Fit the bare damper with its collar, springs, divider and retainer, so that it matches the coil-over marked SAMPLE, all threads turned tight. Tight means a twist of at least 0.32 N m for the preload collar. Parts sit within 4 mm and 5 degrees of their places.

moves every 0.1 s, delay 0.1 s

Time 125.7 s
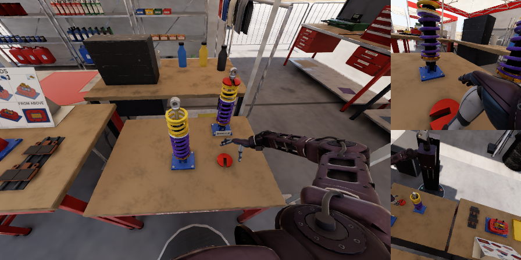C548 R546649343451581468432487572080t513479598i518599599m503600599r489601595l477596580e595576292 E483548

hold
hold
hold
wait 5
R496508497
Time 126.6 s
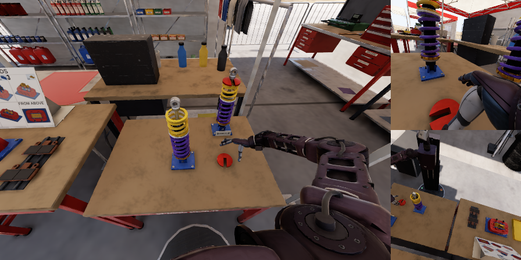C548 R546649344451581468432487572080t513479598i518599599m503600599r489601595l477596580e595576292 E483548

R493517495
R490525493
R490529492
R492527493
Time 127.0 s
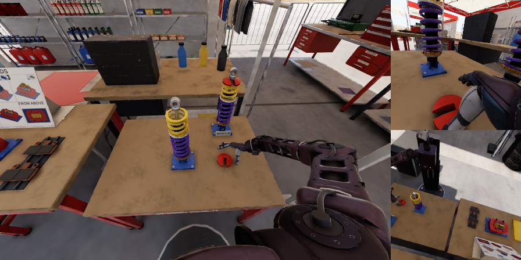C548 R543657342451581468432487572080t513479598i518599599m503600599r489601595l477596580e593580293 E483548

R495521495
R497511497
hold
hold
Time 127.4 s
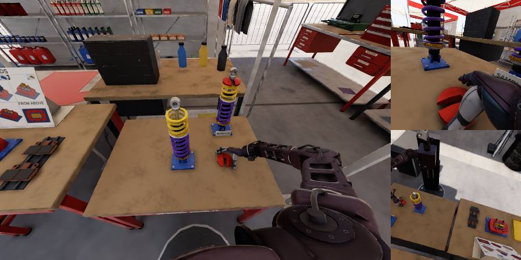C548 R542665340451581468432487572080t513479598i518599599m503600599r489601595l477596580e589587293 E483548

R500500499
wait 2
R499499500t501499501i502505497m500496504r500492504l499493505
Rt500508504r499488504l498493506
Rt499514506i502505497m500497503r498488504l496490507
